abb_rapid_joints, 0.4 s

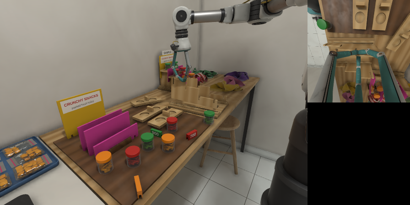R joints 79 61 -80 97 -97 93 -117, 497 -307 167, -3 -5 -100, 89 -46 -1, 1, tips 0 -6 198, 3 1 198, -10 5 199. Torso joints 413. Base. Camera 73 414 370, 62 -70 -36, -76 -65 -6
MoveAbsJ [79.2,60.8,-80.5,97.0,-97.0,93.4,-117.2], vmax, fine, tool0;
g_MoveTo 1.0;
Set_thumb [0.0,-6.0,197.6];
Set_index [3.3,1.0,198.3];
Set_middle [-10.2,4.9,198.7];
Set_torso [412.6];
Set_base [0.0,0.0,0.0];

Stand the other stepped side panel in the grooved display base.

MoveAbsJ [78.4,61.2,-80.6,97.1,-97.4,92.4,-118.0], vmax, fine, tool0;
g_MoveTo 10.8;
Set_thumb [0.0,6.4,192.6];
Set_index [-15.4,-8.9,189.0];
Set_middle [8.9,-5.4,190.3];
Set_base [0.0,0.1,0.0];
